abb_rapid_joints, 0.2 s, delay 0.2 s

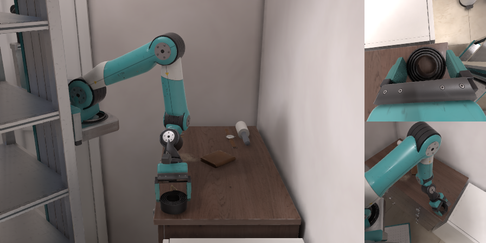R joints 63 56 126 41 -16 -104, 254 -518 46, -45 -51 -73, -75 66 0, 85. Torso joints 762. Camera -469 -1294 683, 66 67 -34, 71 -70 -1
MoveAbsJ [62.9,56.1,126.1,41.1,-16.0,-104.3], vmax, fine, tool0;
g_MoveTo 85.4;
Set_torso [762.4];

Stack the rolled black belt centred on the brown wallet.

MoveAbsJ [53.9,47.6,132.9,39.6,-18.2,-109.8], vmax, fine, tool0;
g_MoveTo 77.3;
